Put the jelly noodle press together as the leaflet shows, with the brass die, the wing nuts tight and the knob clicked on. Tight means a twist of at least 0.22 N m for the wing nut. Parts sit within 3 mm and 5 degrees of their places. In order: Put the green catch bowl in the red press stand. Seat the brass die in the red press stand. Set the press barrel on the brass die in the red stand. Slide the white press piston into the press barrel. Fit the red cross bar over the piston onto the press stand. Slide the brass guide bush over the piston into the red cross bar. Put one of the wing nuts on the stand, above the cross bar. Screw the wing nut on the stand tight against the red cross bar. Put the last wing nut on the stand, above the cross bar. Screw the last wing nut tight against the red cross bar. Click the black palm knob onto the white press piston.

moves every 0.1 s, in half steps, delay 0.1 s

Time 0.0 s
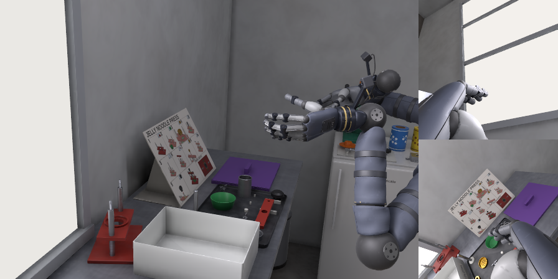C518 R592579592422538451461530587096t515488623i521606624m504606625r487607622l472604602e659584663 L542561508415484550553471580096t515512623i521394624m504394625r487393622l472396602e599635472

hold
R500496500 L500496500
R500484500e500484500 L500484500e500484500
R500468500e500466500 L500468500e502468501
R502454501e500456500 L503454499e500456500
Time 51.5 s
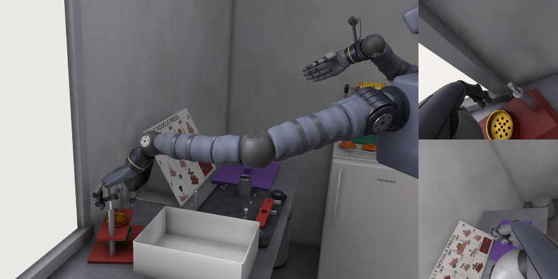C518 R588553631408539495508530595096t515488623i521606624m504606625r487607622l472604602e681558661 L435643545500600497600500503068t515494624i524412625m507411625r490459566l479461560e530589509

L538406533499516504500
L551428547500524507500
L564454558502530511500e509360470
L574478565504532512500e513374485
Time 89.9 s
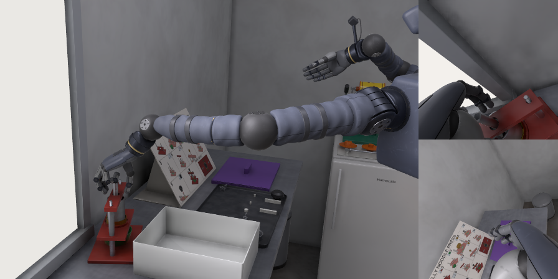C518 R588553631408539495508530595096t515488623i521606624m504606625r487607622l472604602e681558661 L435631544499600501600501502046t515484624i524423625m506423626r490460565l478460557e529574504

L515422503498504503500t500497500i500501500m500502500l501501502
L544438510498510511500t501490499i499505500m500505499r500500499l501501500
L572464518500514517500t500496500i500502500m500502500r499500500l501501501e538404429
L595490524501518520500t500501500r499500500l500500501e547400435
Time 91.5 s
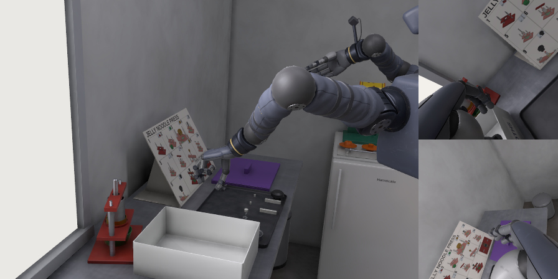C518 R588553631408539495508530595096t515488623i521606624m504606625r487607622l472604602e681558661 L505633559481598491588513454042t515481624i524425625m506425626r490460566l478461560e544544483

L570564507485510487500
L552574499490508490500
L534582492495506494500
L519584486
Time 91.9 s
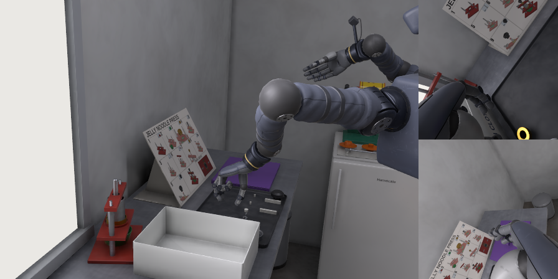C518 R588553631408539495508530595096t515488623i521606624m504606625r487607622l472604602e681558661 L519648559488598483585501447042t515481624i524425625m506425626r490460566l478461560e538552488

L510574485498502499500
L506554487
L505532493
hold
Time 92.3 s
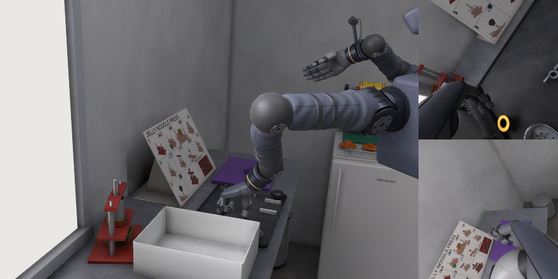C518 R588553631408539495508530595096t515488623i521606624m504606625r487607622l472604602e681558661 L522663556489598482584500446042t515481624i524425625m506425626r490460566l478461560e534561492

hold
L500500500
L500500500
L500508500
L500526500
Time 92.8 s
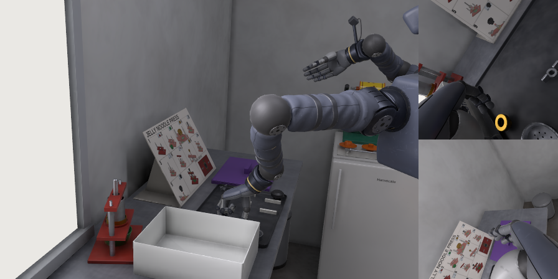C518 R588553631408539495508530595096t515488623i521606624m504606625r487607622l472604602e681558661 L522664556489598482584500446042t515481624i524425625m506425626r490460566l478461560e534562493

L499538502
L499536502
L500524500
hold
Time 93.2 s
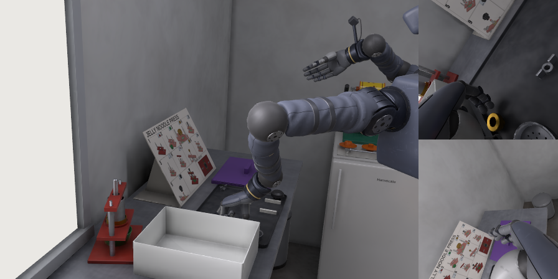C518 R588553631408539495508530595096t515488623i521606624m504606625r487607622l472604602e681558661 L521670557489598482584500446042t515481624i524425625m506425626r490460566l478461560e533567495

L501502498
Lt500496500i500503500m500504500
Lt500495500i500505500m500505500
Lt500495500i500505500m500506500
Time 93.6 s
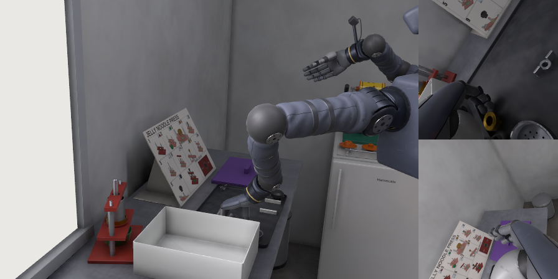C518 R588553631408539495508530595096t515488623i521606624m504606625r487607622l472604602e681558661 L522672556489598482584500446041t515481624i524425625m506426626r490460566l478461560e533568495

Lt500496500i500505500m500506500
Lt500496500i500505500m500506500
Lt500496500i500505500m500506500
Lt500496500i500505500m500506500
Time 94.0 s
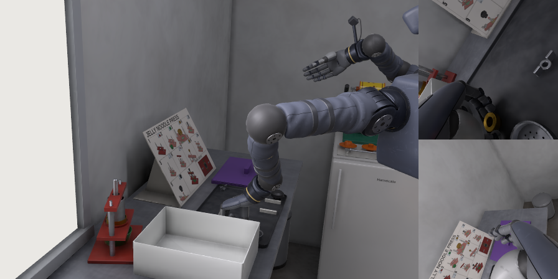C518 R588553631408539495508530595096t515488623i521606624m504606625r487607622l472604602e681558661 L521672556489598482584500446028t515475624i524432625m506433626r490460566l478461560e533568495

Lt500501500i500505500m500500499
Li500505500
Lt500494498i500502499m500505498
Lt502481495i499505498m499510497r500500497l500500498
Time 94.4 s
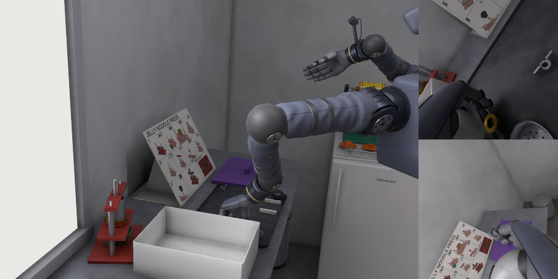C518 R588553631408539495508530595096t515488623i521606624m504606625r487607622l472604602e681558661 L522672556489598482584500446026t515476625i524437626m506435625r490460566l478461560e533568495

Lt502479495i499506498m499510497l501500497
Lt502479494i498508497m499510496r500500497
Lt502479494i498509497m500511496r500500497l501499497
Li498510497m500512496r500500497
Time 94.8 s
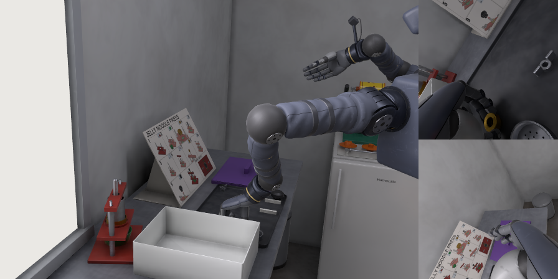C518 R588553631408539495508530595096t515488623i521606624m504606625r487607622l472604602e681558661 L522672556489598482584500446022t515473624i524437625m506436625r490460564l479461557e533568495

Lr500500497l500500498
Lt501479494r500500497l500500498
L500496500
L499476502i499509497m500511495r500499497l500499498
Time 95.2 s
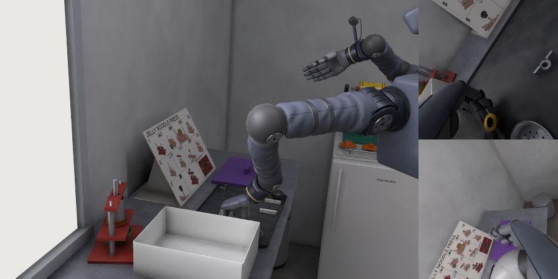C518 R588553631408539495508530595096t515488623i521606624m504606625r487607622l472604602e681558661 L522672556489598482584500446022t516473624i524437625m506437626r490460560l479460554e533568495

L499452502
L498424506
L498406511t501476493i498510497m500513495r500499499l500499498
L491398513500498500500t502473491i498511496m499514494
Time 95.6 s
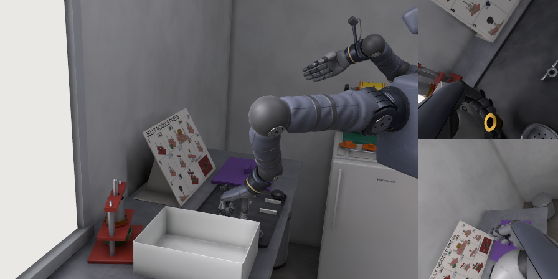C518 R588553631408539495508530595096t515488623i521606624m504606625r487607622l472604602e681558661 L521662557489598482584500446022t515473624i524437625m506437626r490459558l478459552e534561493

L484398513500496500500t502471490i498513496m499515493
L467404506500494500500r499499499
L448414498500492500500
L428428492500490500500r499499499e524472480
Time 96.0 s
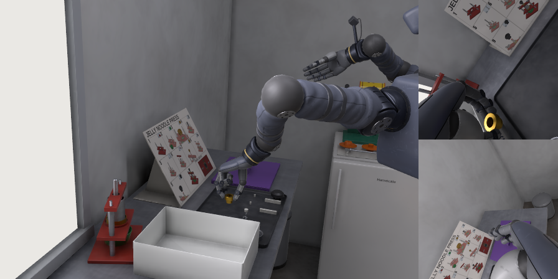C518 R588553631408538495508530595096t515488623i521606624m504606625r487607622l472604602e681558661 L517640559489598482586500448021t515473624i524437625m506437625r490458557l478458551e540548487

L417440487500488500500
L411448485502486501500
L408452483501486503500
L406456482499488502500
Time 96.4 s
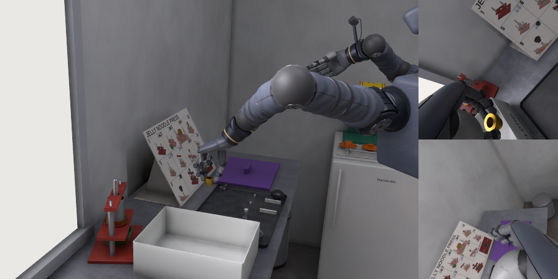C518 R588553631408538495508530595096t515488623i521606624m504606625r487607622l472604602e681558661 L500626557491598481590500456021t515473624i524438625m506437625r489458556l478458551e544543484

L406460482499488502500
L404466481499486502500
L403474480499486502500
L400482480499486502500
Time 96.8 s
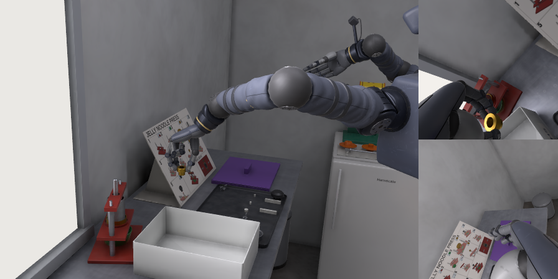C518 R588553631408539495508530595096t515488623i521606624m504606625r487607622l472604602e681558661 L479617553492598480594500465021t515473624i524438625m506437625r489458556l478458551e542545486

L398488479501486503500
L397496478501486503500
L397500478499486502500
L401504478499486502500
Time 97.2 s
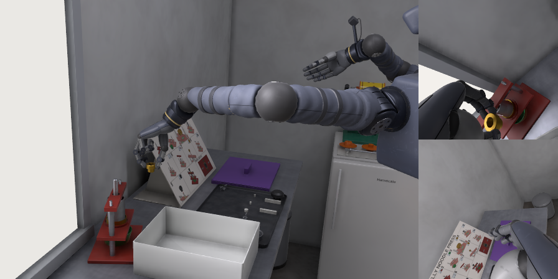C518 R588553631408539495508530595096t515488623i521606624m504606625r487607622l472604602e681558661 L456615548494598479597501475021t515473624i524438625m506437625r489458556l478458551e535555492

L405506479501486503500
L428506485498490503500
L455504491498494503500
L479498495
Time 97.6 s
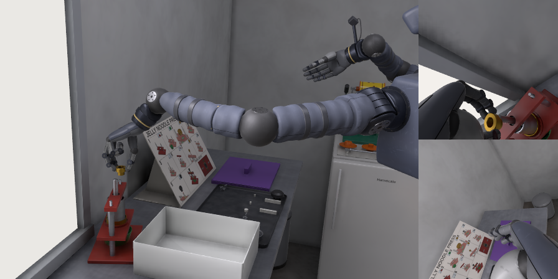C518 R588553631408539495508530595096t515488623i521606624m504606625r487607622l472604602e681558661 L437616544497598479599500484021t515473624i524438625m506437625r489458556l478458551e529573504

hold
L502496501499500502500
hold
hold
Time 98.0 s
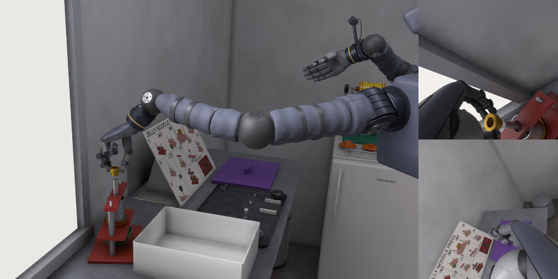C518 R588553631408538495508530595096t515488623i521606624m504606625r487607622l472604602e681558661 L434616543496598478599501486021t515473624i524438625m506437625r489458556l478458551e528575507

hold
L500502500
L501506498
L501510498502500501500
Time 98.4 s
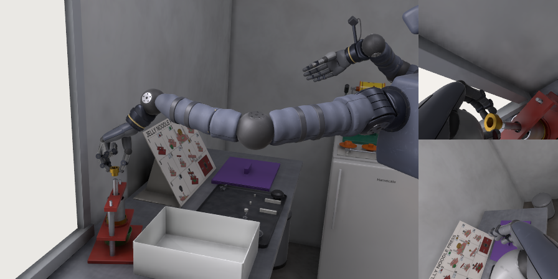C518 R588553631408539495508530595096t515488623i521606624m504606625r487607622l472604602e681558661 L434616544496597478599501486021t515473624i524438625m506437625r489458556l478458551e528576508

L501510498503500499500m500516492r500499500
L500510500
L502510501
L502512501
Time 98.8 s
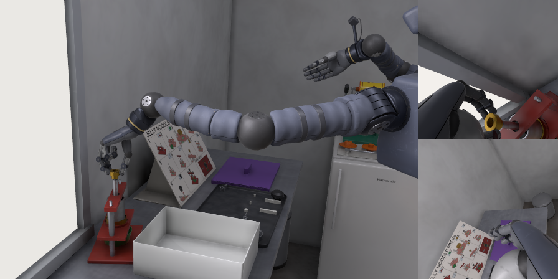C518 R588553631408539495508530595096t515488623i521606624m504606625r487607622l472604602e681558661 L434619543496598479599501486021t515473625i524438625m507437625r490457556l478458551e528576507

L500510500
L500506500
hold
hold
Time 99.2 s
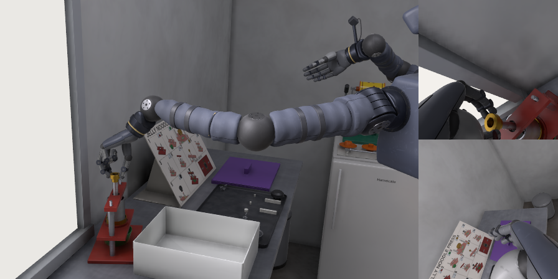C518 R588553631408539495508530595096t515488623i521606624m504606625r487607622l472604602e681558661 L434621544496598479599501486021t515474625i525438625m508437625r490457556l478458551e528576507

L502514501
L502532501
L502542501
L503540499t504471490
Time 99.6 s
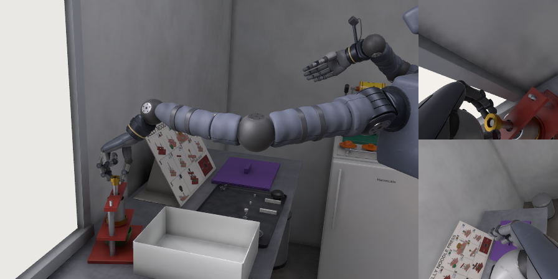C518 R588553631408539495508530595096t515488623i521606624m504606625r487607622l472604602e681558661 L434625544496598479599501486021t515474625i525438625m508437625r490457556l478458551e528577507

L503532499
L502522501
L500516500
L502512501
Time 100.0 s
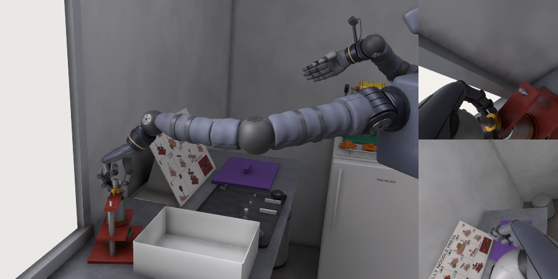C518 R588553631408539495508530595096t515488623i521606624m504606625r487607622l472604602e681558661 L434632544496598479599501486021t516474625i525438625m508437625r490457556l478458551e529579507

L502506501
hold
hold
hold
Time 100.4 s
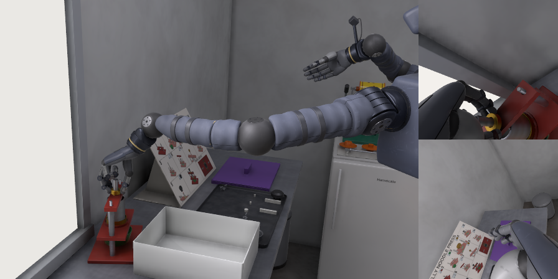C518 R588553631408538495508530595096t515488623i521606624m504606625r487607622l472604602e681558661 L434633543495598479599502486021t516474625i524438625m508437625r490457556l478458551e529579507

hold
L503504502
L505502503
L504504505
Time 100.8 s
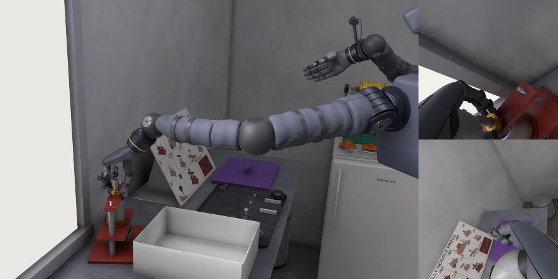C518 R588553631408538495508530595096t515488623i521606624m504606625r487607622l472604602e681558661 L434633544495598479599502486021t516474625i524438625m508437625r490457556l478458551e529579507

hold
hold
L502506501
hold
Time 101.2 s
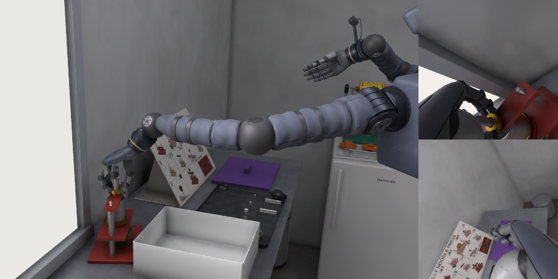C518 R588553631408538495508530595096t515488623i521606624m504606625r487607622l472604602e681558661 L435633544495598479599502486021t516474625i524438625m508437625r490457556l478458551e529579507

hold
L500500500500500500500
hold
hold
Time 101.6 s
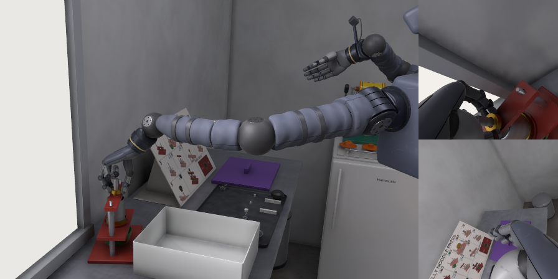C518 R588553631408538495508530595096t515488623i521606624m504606625r487607622l472604602e681558661 L434633544495598480599502486021t516474625i524438625m508437625r490457556l478458551e529579507

hold
hold
hold
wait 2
Lt501479493i498508497m498511495
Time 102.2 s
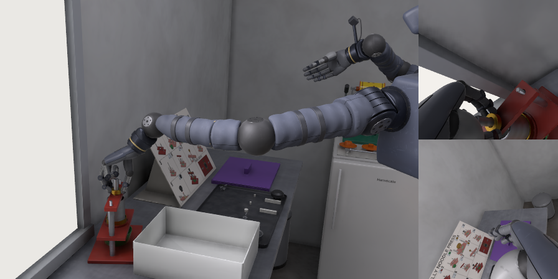C518 R588553631408539495508530595096t515488623i521606624m504606625r487607622l472604602e681558661 L434633544495598480599502486021t516474625i525438625m508437625r490457556l478458551e529579507

Lt500494499i499502499m499503499
Lt500501500i500499500m500499500
Lt500502500i500498500m501498500
Lt500503500i500497500m501497500
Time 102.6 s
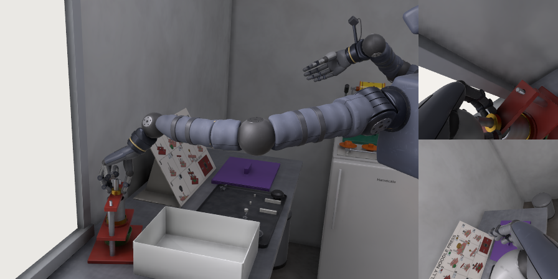C518 R588553631408539495508530595096t515488623i521606624m504606625r487607622l472604602e681558661 L434633544495598480599502486025t516476625i524437625m507436625r490457556l478458551e529579507

Lt500503500i500494500m501495500
Lt500508499i500488500m500489499r500500503l500501501
Lt499505500i500489500m499491500r500502506l501502505
Lt499502500i499494500m499495500r500501504l500501504
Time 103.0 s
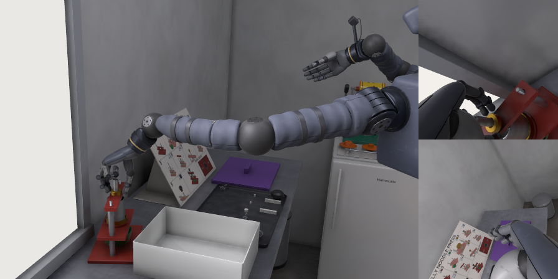C518 R588553631408539495508530595096t515488623i521606624m504606625r487607622l472604602e681558661 L434633544495598479599502486039t516481624i524428625m508428625r490457558l478459551e529579507

Li499499500r500502506l501501506
L500492500
L502472501i500501500l501501504
L504448501r500500502l500500502
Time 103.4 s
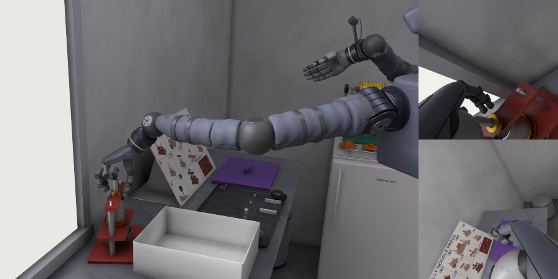C518 R588553631408539495508530595096t515488623i521606624m504606625r487607622l472604602e681558661 L434632544495598479599502486042t515482625i523425625m507425625r490460564l479461558e529579507

L506428502
L517422504502500504500t500495499i500504500m500505500r500500501
L546446517509502511500
L576478530516502518500t500495500i500504500
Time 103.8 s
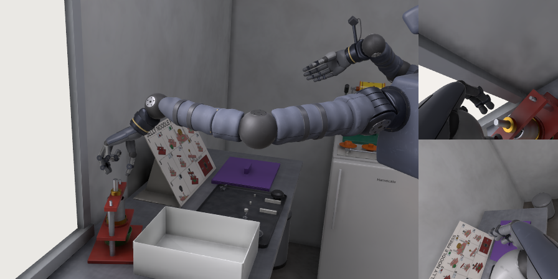C518 R588553632408539495508530595096t515488623i521606624m504606625r487607622l472604602e681558661 L437617545492598481599505486037t515479624i524427625m507427625r490459566l478461559e529574504

L598502538520502521500t500494499m499502499e538382441
L607512539521502519500t500500501m500501500
L607520539520502516500t500494499i500503500m500504500r500500499
L603526541517500514500t500502500i500501500m500500501r500501500
